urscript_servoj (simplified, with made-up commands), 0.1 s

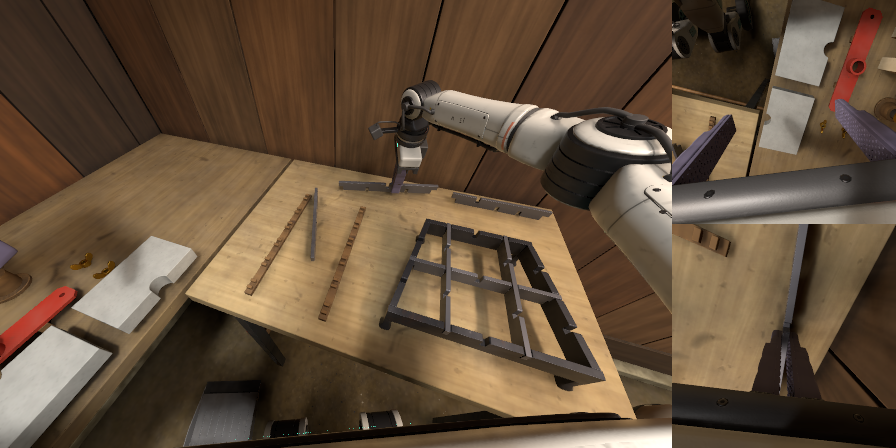R joints 90 18 -99 44 -90 76 -55, 673 -217 29, 17 -3 -99, 98 -14 17, 8. L joints 6 109 25 115 122 -108 34, 301 390 277, 0 0 -100, 0 100 0, 128. Torso joints 297. Base. Head -4 48. Camera 150 -6 464, 67 -5 -74, -7 -100 0
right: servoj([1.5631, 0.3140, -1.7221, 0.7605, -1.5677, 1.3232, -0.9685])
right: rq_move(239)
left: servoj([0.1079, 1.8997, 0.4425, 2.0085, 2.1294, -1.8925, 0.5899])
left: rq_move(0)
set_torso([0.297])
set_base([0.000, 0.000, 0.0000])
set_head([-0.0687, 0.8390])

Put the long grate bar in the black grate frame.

right: servoj([1.6431, 0.3906, -1.7184, 0.9055, -1.5484, 1.3845, -0.8996])
right: rq_move(255)
left: servoj([0.1120, 1.8896, 0.4377, 2.0175, 2.1223, -1.8924, 0.5945])
set_torso([0.300])
set_base([0.000, 0.000, -0.0001])
